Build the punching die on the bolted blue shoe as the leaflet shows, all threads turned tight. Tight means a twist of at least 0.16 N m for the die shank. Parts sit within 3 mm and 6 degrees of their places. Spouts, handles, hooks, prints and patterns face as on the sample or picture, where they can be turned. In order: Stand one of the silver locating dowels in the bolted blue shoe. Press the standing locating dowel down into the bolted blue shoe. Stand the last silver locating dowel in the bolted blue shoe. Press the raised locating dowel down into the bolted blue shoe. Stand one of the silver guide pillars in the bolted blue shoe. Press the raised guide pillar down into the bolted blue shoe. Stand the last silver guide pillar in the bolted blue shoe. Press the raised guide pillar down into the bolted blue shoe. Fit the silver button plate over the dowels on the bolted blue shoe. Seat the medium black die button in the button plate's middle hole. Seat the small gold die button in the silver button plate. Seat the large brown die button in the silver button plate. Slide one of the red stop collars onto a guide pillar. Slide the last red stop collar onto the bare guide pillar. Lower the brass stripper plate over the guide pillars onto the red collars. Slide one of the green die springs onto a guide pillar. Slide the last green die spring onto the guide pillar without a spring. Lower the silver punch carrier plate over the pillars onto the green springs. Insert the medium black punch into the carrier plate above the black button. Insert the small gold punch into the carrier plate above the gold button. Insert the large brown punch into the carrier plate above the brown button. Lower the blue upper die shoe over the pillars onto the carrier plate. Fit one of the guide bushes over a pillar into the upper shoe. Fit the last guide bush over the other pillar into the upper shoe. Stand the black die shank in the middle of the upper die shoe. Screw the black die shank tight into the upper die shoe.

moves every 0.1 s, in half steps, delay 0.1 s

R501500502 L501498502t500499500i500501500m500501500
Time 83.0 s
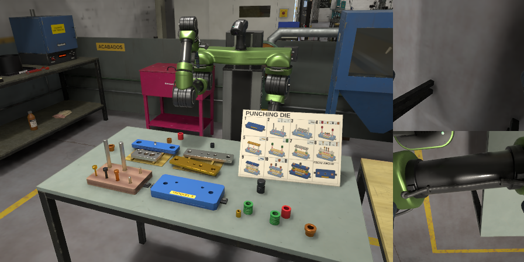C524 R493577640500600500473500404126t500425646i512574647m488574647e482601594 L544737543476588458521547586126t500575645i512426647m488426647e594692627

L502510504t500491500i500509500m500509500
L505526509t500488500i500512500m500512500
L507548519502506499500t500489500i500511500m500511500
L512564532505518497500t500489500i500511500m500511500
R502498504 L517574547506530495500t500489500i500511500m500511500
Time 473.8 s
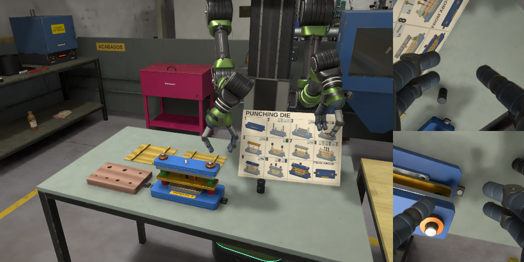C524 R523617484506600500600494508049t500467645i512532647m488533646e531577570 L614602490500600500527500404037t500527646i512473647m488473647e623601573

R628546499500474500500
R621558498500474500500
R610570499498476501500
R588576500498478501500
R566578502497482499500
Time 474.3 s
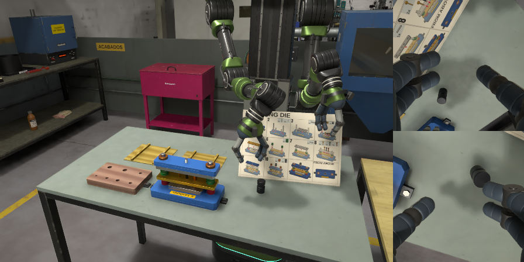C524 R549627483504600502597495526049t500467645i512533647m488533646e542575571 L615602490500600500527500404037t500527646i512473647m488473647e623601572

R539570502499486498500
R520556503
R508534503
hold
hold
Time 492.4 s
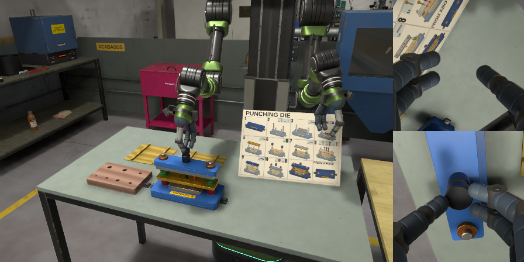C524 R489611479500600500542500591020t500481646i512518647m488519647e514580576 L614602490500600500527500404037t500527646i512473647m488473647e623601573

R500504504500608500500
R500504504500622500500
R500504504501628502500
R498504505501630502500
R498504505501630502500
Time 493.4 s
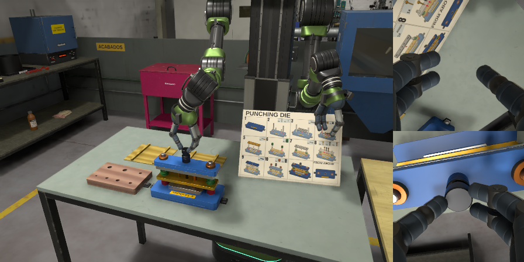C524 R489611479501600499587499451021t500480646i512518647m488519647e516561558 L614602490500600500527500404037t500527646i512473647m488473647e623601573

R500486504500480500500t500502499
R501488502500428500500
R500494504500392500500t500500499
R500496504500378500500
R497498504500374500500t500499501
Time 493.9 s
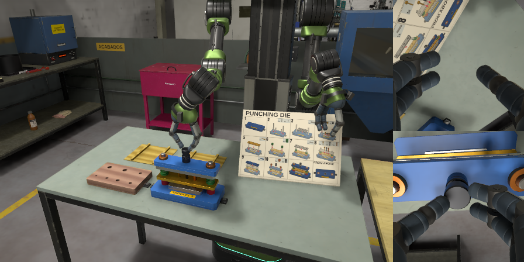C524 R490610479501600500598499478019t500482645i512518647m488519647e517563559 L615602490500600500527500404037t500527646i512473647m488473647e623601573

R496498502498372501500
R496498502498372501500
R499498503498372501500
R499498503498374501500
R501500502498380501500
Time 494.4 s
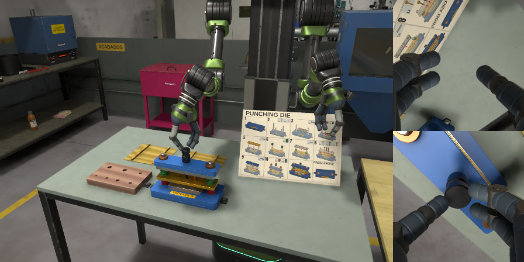C524 R490610479501600501577498563020t500481646i512518647m488519647e516576571 L614602490500600500527500404037t500527646i512473647m488473647e623601573

R498506501496414502500
R498514501498458501500
R497512504498522501500
R500508504500574500500
R500504504500608500500
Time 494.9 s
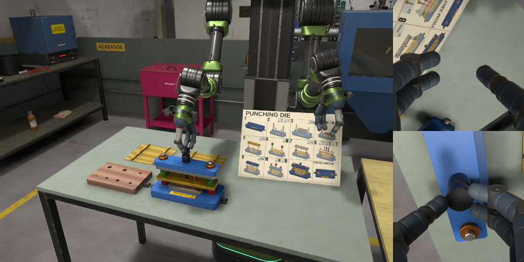C524 R489611478500600500550500587020t500481646i512518647m488519647e514580575 L614602490500600500527500404037t500527646i512473647m488473647e623601573

R500504504500624500500
R500504504500628500500
R498504505501630502500t500501499
R499504507501630502500
R499502507501630502500
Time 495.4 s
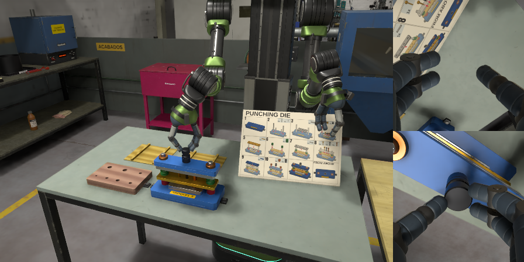C524 R489612479501600500598499520021t500480645i512518647m488519647e517574568 L614602490500600500527500404037t500527646i512473647m488473647e623601573

R499502507503632501500
R499500507503624501500t500502500
R500492509504590503500
R500486509503544501500i500497499m500497499
R501486506501482502500t500505498i500495498m500495498
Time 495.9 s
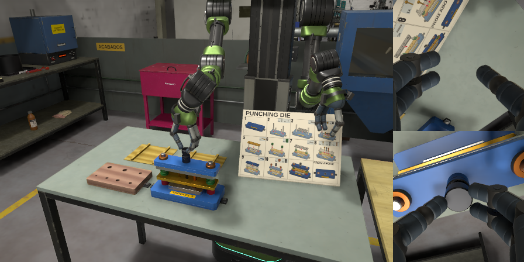C524 R489611479501600499583499444021t500480645i512518647m488519647e515558556 L614602490500600500527500404037t500527646i512473647m488473647e623601573

R499488503500428500500
R499494503500394500500t500499501i500502501m500502501
R497496504500378500500m500503501
R497498504499374503500
R499498503499372503500t500499500
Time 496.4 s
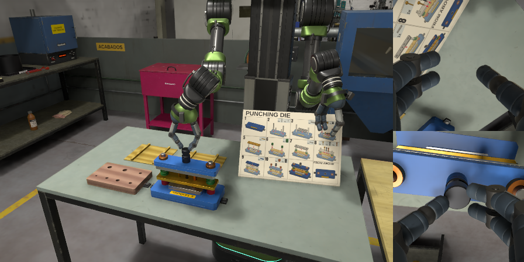C524 R489610479502600500600498496019t500481646i512517647m488517646e517567562 L615602490500600500527500404037t500527646i512473647m488473647e623601573

R499498503498372501500
R499498503498372501500
R499498503498374501500
R499498503498380501500
R496506502498414501500
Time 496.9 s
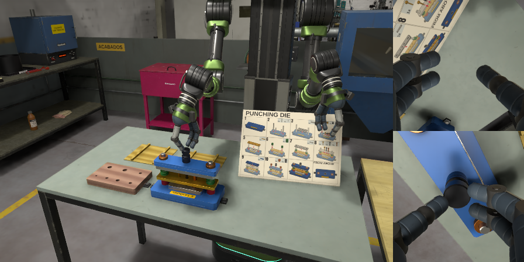C524 R490610479501600501565499576020t500481645i512518647m488518646e516578573 L614602490500600500527500404037t500527646i512473647m488473647e623601573

R498514501498458501500
R499514503498522501500
R500508504500574500500
R500504504500608500500
R500504504500624500500
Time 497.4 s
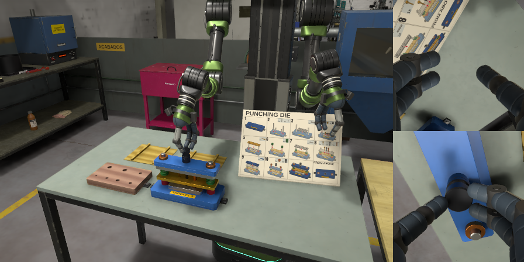C524 R489612479500600501561499579021t500480645i512518647m488518646e515580575 L614602490500600500527500404037t500527646i512473647m488473647e623601573

R499504503500628500500
R498502505501630502500
R498502505501630502500t500502500
R499502507501632502500
R499502507501632502500i500500499
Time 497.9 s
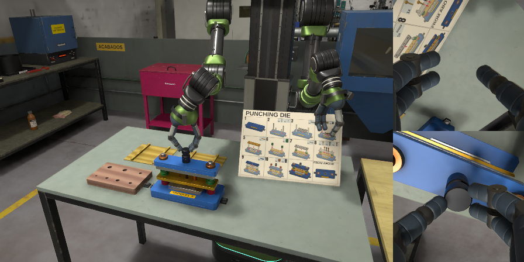C524 R489612479502600500600498502021t500480645i512518647m488518646e517571565 L614602490500600500527500404037t500527646i512473647m488473647e623601573

R500500509503624501500
R500494509504590503500
R499486507503544501500t500503500
R501486506501482502500
R500488504500428500500t500502500
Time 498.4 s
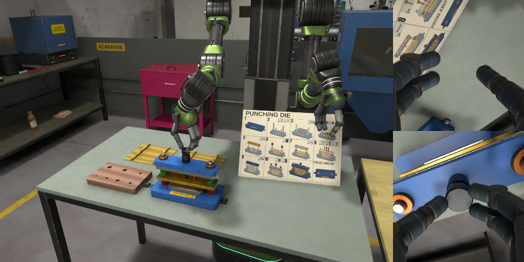C524 R489611479501600500582499442020t500481645i512518646m488518646e515557555 L614602490500600500527500404037t500527646i512473647m488473647e623601573

R500494504500394500500
R499496503500378500500t500499500i500500501
R497498504499374503500
R496498502499372503500
R496498502499372503500t500499500
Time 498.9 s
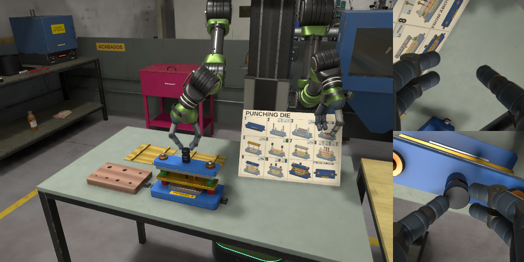C524 R490610479501600500599499514019t500482645i512518647m488518646e517570564 L615602490500600500527500404037t500527646i512473647m488473647e623601573

R498498501498372501500
R499498503498372501500
R499498503498380501500
R499496503498414501500
R498498501498452501500
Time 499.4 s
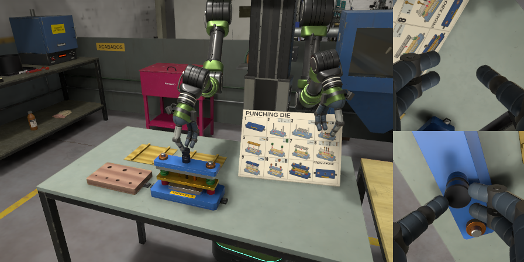C524 R489610479500600501552499586020t500481645i512518647m488518646e515579574 L614602490500600500527500404037t500527646i512473647m488473647e623601573

hold
hold
hold
hold
R500506504
R500514504500508500500
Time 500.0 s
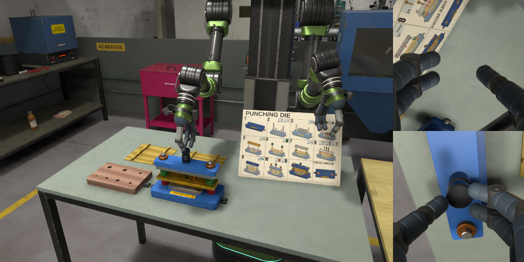C524 R489610478500600501540500592020t500481645i512518647m488518646e513580575 L614602490500600500527500404037t500527646i512473647m488473647e623601573

R500514504500540500500
R500508504500578500500
R500504504500608500500
R499504503500624500500
R499504503500628500500
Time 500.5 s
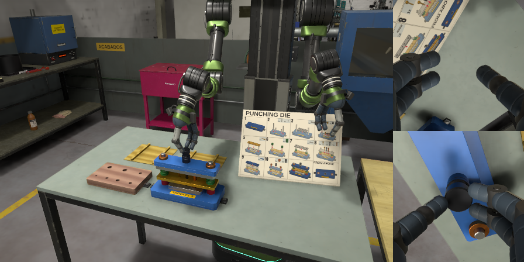C524 R489612479501600501568499574021t500480645i512518647m488518646e515579574 L614602490500600500527500404037t500527646i512473647m488473647e623601573

R498502505501630502500
R498502505501630502500t500501500i500500499
R499502507501630502500
R499502507501630502500
R499500507503622501500i500499500
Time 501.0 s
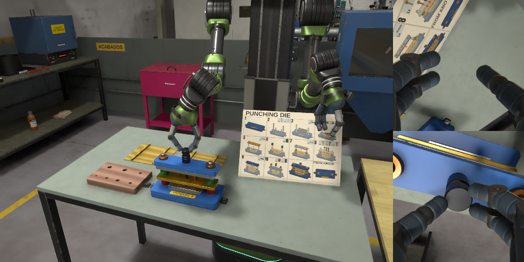C524 R489612479501600499600499492021t500480645i512519646m488518646e517568563 L614602490500600500527500404037t500527646i512473647m488473647e623601573

R500494509503590501500t500502500
R499486507503544501500
R501486506500480500500
R499488503500428500500
R500494504500392500500t500500501
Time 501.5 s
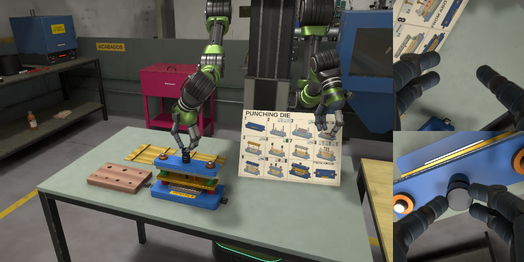C524 R489611479500600500581500442020t500481645i512518646m488518646e515558555 L614602490500600500527500404037t500527646i512473647m488473647e623601573

R499496503500378500500t500499500
R499498503500374500500
R499498503498372501500
R497498504498372501500
R497498504498372501500
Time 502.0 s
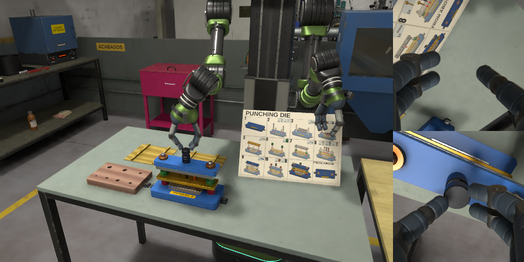C524 R490610479502600501597498523020t500481645i512518646m488518646e517572566 L614602490500600500527500404037t500527646i512473647m488473647e623601573

R496498502498372501500
R498498501498380501500
R498506501496414502500
R499514503498458501500
R499514503498522501500
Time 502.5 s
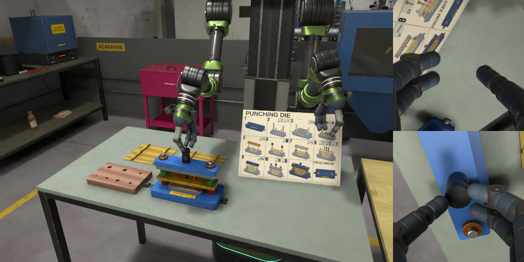C524 R489610479500600501547499588020t500481645i512518646m488518646e514580575 L614602490500600500527500404037t500527646i512473647m488473647e623601573

R500508504500574500500
R500504504500608500500
R500504504500624500500i500501500
R499502503501628502500
R498502505501630502500
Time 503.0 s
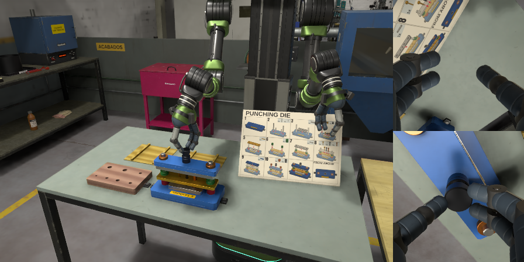C524 R489612479501600500579499561021t500480645i512518646m488518646e516578572 L614602490500600500527500404037t500527646i512473647m488473647e623601573

R498502505501630502500t500501500
R499502507501632502500
R499502507501632502500t500502500
R500500509503624501500
R500492509503590501500
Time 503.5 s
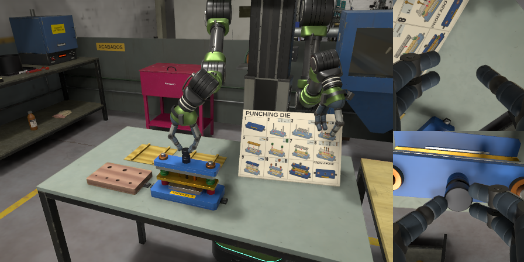C524 R489612479501600499597498475021t500480645i512519646m488518646e517565560 L614602490500600500527500404037t500527646i512473647m488473647e623601573

R499486507503544501500
R500486504501480502500i500499500
R500488504500428500500
R500494504500394500500
R500496504500378500500t500499500
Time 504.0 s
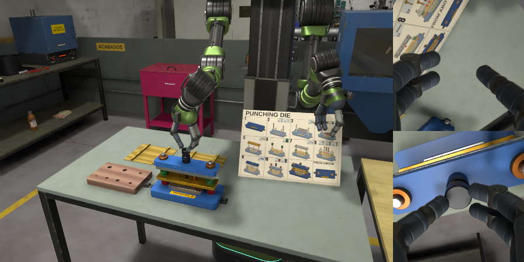C524 R489611479501600500589499455019t500482645i512518646m488518646e516560557 L614602490500600500527500404037t500527646i512473647m488473647e623601573

R497498504499374503500
R496498502499372503500
R496498502499372503500
R498498501498372501500
R499498503498374501500
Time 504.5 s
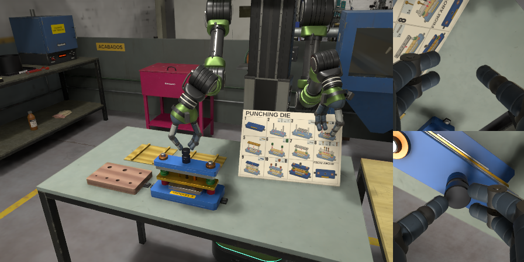C524 R489610479501600501591499540020t500481645i512518646m488518646e517575569 L614602490500600500527500404037t500527646i512473647m488473647e623601573

R499498503498380501500
R499506503498414501500
R499514503498458501500
R499514503498522501500
R499508503500574500500
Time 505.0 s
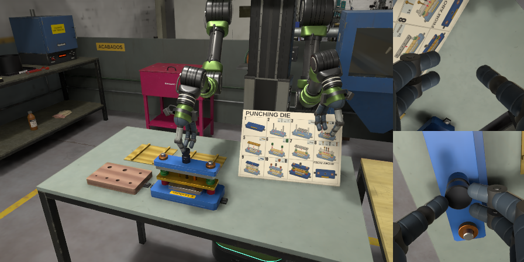C524 R489611479500600501544499590020t500481645i512518646m488518646e514580575 L614602490500600500527500404037t500527646i512473647m488473647e623601573

R500504504500608500500
R500504504500624500500
R500504504500628500500
R498502505501630502500t500501500
R498502505501630502500
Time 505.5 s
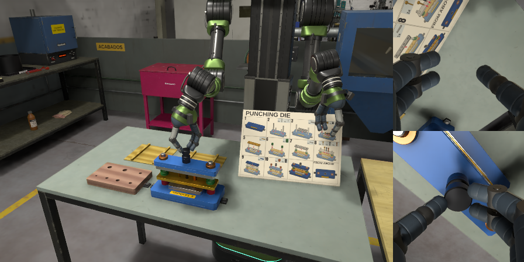C524 R489612479501600500589499546021t500480645i512518646m488518646e517576570 L614602490500600500527500404037t500527646i512473647m488473647e623601573

R499502507501630502500t500502500i500501501
R499502507501632502500
R499500507503624501500
R499494507503590501500
R499486507503544501500
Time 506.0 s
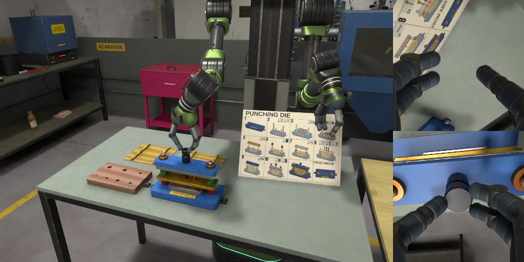C524 R489612479501600499591499458021t500480645i512519647m488518646e516561558 L614602490500600500527500404037t500527646i512473647m488473647e623601573

R501486506501482502500t500502500i500499499
R500488504500428500500
R500494504500394500500
R498496505500378500500t500499500
R497496504499374503500
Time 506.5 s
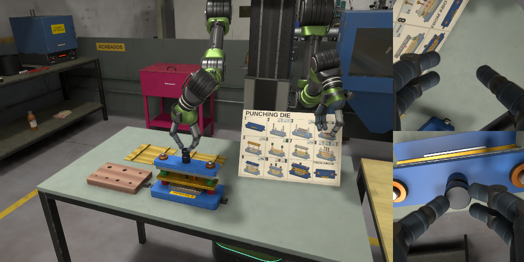C524 R489611479501600500592499462019t500482645i512518646m488518646e516564559 L614602490500600500527500404037t500527646i512473647m488473647e623601573

R499498503499372503500
R498498501499372503500
R499498503498372501500
R499498503498374501500
R499498503498380501500
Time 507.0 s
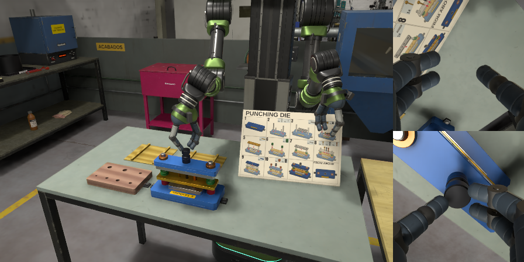C524 R490610479501600501583499556020t500481645i512518646m488518646e516577571 L614602490500600500527500404037t500527646i512473647m488473647e623601573

R496498502498414501500
R498498501498452501500
R498498501
hold
hold
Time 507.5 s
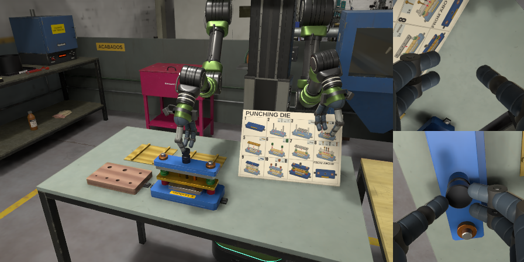C524 R489610479500600501540500592020t500481645i512518646m488518646e514580575 L614602490500600500527500404037t500527646i512473647m488473647e623601573

hold
R500506504
R500514504500506500500
R500514504500540500500
R499508503500578500500
R500504504500608500500
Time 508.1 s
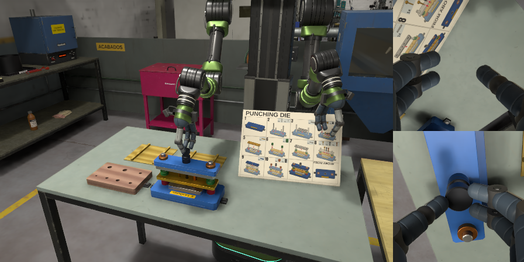C524 R489612479500600501545499589020t500481645i512518646m488518646e514580576 L614602490500600500527500404037t500527646i512473647m488473647e623601573

R498504505500622500500
R498504505500628500500
R498504505501630502500
R498502505501630502500
R498502505501630502500t500501500
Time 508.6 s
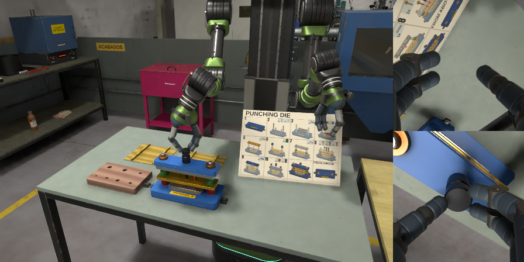C524 R489612479501600500596499529021t500480645i512518646m488518646e517574568 L614602490500600500527500404037t500527646i512473647m488473647e623601573

R499502507501630502500
R501500506503624501500
R500494509503590501500
R499486507503544501500t500502500
R501486506502480499500
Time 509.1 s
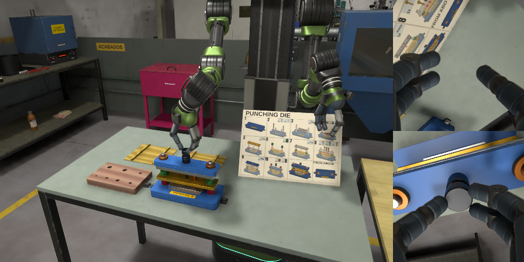C524 R489612479500600499584499446021t500480645i512518646m488518646e515558556 L614602490500600500527500404037t500527646i512473647m488473647e623601573

R499488503499428498500
R500494504500392500500t500500501
R500496504500378500500t500499500
R499496503499374503500
R498498501498372501500
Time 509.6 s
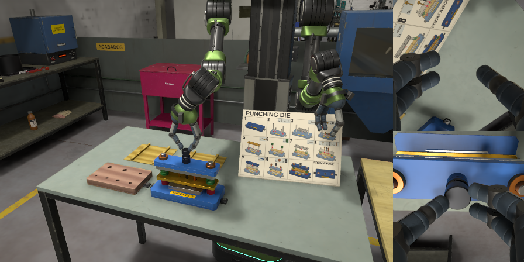C524 R490610479501600500599499487020t500482646i512518646m488518646e517567562 L615602490500600500527500404037t500527646i512473647m488473647e623601573

R496498502498372501500
R497498504498372501500
R497498504498372501500
R499500503498380501500
R498506501498414501500
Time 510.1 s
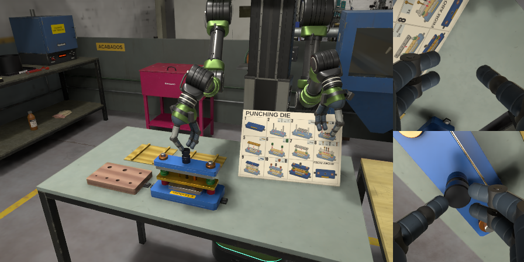C524 R490611479501600501571498570020t500481645i512518646m488518646e516578573 L614602490500600500527500404037t500527646i512473647m488473647e623601573

R498514501498458501500
R499512503498522501500
R500508504500574500500
R500504504500608500500
R498504505500624500500
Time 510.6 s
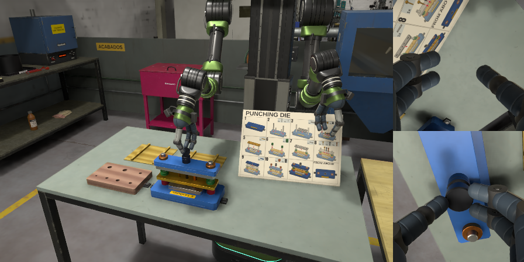C524 R489612479500600501555499583020t500481645i512518646m488518646e515580575 L614602490500600500527500404037t500527646i512473647m488473647e623601573

R498502505501628502500
R498502505501630502500
R498502505501630502500
R499502507501632502500
R499502507501632502500
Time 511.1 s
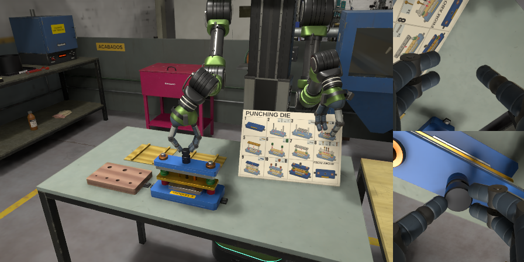C524 R489612479501600500598499520021t500480645i512518646m488518646e517571565 L614602490500600500527500404037t500527646i512473647m488473647e623601573

R499500507503624501500
R499492507503590501500t500502501
R500486509503544501500i500500501
R501486506501480502500
R500490504500428500500
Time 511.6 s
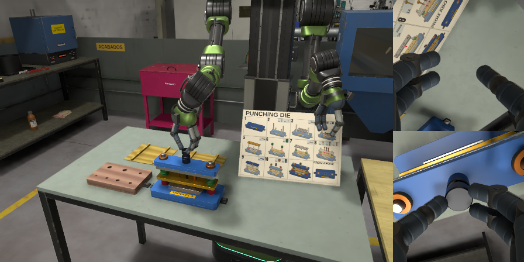C524 R489612479501600499582499442021t500481646i512518646m488518646e515557555 L614602490500600500527500404037t500527646i512473647m488473647e623601573

R500494504500394500500
R499496503501380502500t500499499i500500499
R499496503499374503500
R498498501499372503500
R497498504498372501500
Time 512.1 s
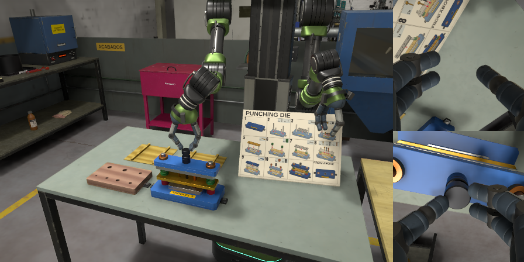C524 R490611479501600500600499505020t500481645i512518646m488518646e517570564 L615602490500600500527500404037t500527646i512473647m488473647e623601573

R497498504498372501500
R497498504498372501500
R499498503498380501500
R498506501498414501500
R498514501498458501500
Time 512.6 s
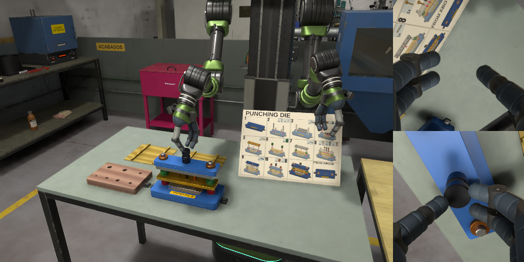C524 R490611479500600501558499581020t500481645i512518646m488518646e515579574 L614602490500600500527500404037t500527646i512473647m488473647e623601573

R499514503498522501500
R500508504500574500500
R500504504500608500500
R498502505500624500500
R498502505500628500500
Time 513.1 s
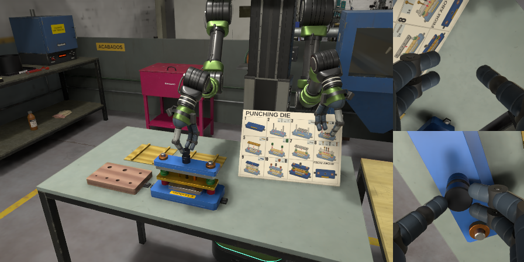C524 R489612479501600501568499574021t500480645i512518646m488518646e515579574 L614602490500600500527500404037t500527646i512473647m488473647e623601573

R498502505501630502500
R498502505501630502500t500502500
R499502507501630502500
R499502507501632502500
R499500507503624501500
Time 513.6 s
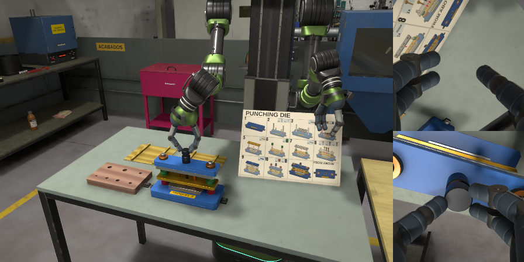C524 R489612479501600499600499493021t500480645i512519646m488518646e517568563 L614602490500600500527500404037t500527646i512473647m488473647e623601573

R499492507503590501500t500502501
R500486509503544501500
R501486506503482501500
R502488504500428500500
R501494502500394500500
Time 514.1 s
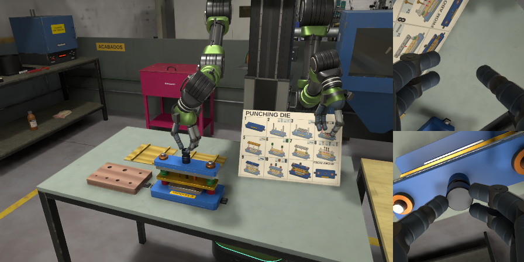C524 R489611479501600500583499445020t500481646i512519646m488518646e515558556 L614602490500600500527500404037t500527646i512473647m488473647e623601573

R500496504500378500500t500499499
R497498504499374503500
R497498504499372503500
R496498502498372501500
R497498504498372501500
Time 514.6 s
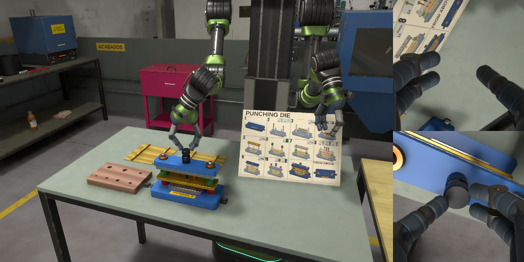C524 R490611479501600501599499514020t500481645i512519646m488518646e517573567 L615602490500600500527500404037t500527646i512473647m488473647e623601573

R499498503498374501500
R499498503498380501500
R498496501498414501500
R498498501498452501500
R498498501
